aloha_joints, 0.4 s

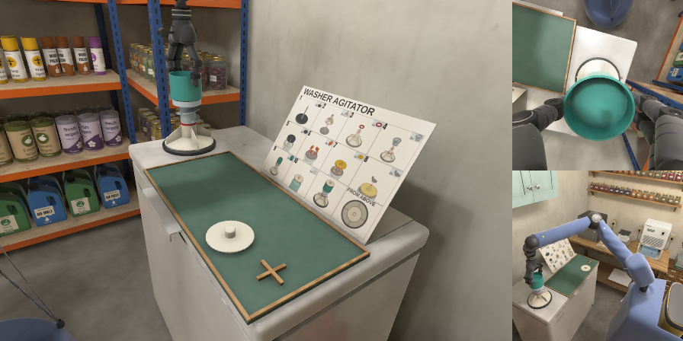R joints 130 2 -121 82 -68 44 64, 801 114 255, -1 1 -100, -23 97 1, 98, tips 0 -60 177, 15 60 179, -15 61 178. Torso joints 577. Base. Camera 462 -924 453, 47 76 -46, 86 -51 4
[2.274, 0.043, -2.105, 1.434, -1.180, 0.764, 1.122, 0.64, 0.000, -0.060, 0.177, 0.015, 0.060, 0.179, -0.015, 0.061, 0.178, 0.577, 0.000, 0.000, 0.000]

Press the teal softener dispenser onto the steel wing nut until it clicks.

[2.262, 0.046, -2.102, 1.442, -1.175, 0.747, 1.131, 0.54, 0.000, -0.021, 0.170, 0.015, 0.029, 0.176, -0.015, 0.027, 0.175, 0.577, 0.000, 0.000, 0.000]
